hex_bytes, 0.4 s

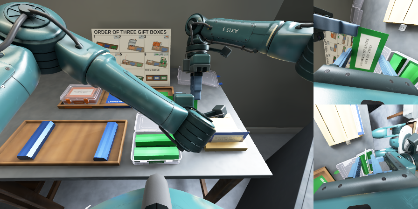R 127 293 358, 0 84 -55, 0 -55 -84, 30. L 68 324 329, 0 55 84, 0 84 -55, 80. Base. Head 0 43. Camera 477, 0 68 73, 100 0 0

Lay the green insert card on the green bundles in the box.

8CF77472C8AF8BC598BB178C8BF7E95FB7FF8014DA800800800800800
